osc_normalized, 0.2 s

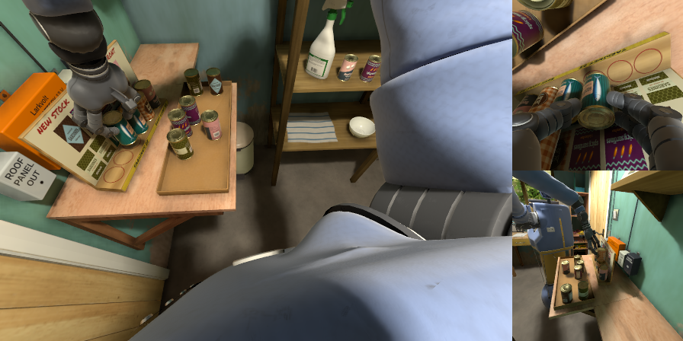R 629 140 135, 33 25 -91, -55 83 3, 38, tips 0 -33 176, 15 21 177, -15 33 178. Base. Camera 119 -30 500, 49 -23 -84, -42 -91 0

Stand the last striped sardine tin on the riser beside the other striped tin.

[0.016, 0.001, -0.030, 0.000, -0.001, -0.030, 0.69, 0.000, 0.000, 0.000, 0.000, 0.000, 0.000, 0.000, 0.000, 0.000, 0.000, 0.000, 0.000]
